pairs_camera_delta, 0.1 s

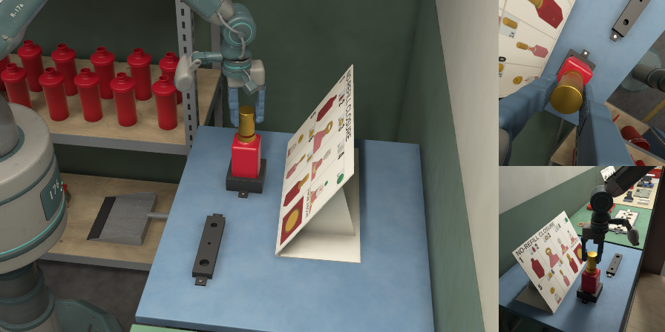R -27 -113 1631, 0 77 63, -99 9 -10, 39. Base. Camera 1955, 0 -77 -64

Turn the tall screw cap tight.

position x=+1 y=-5 z=+8 rotation rx=+0.4 ry=+21.1 rz=+17.7 grip=-8 | base forward=+0 left=+0 turn_left=+0.0
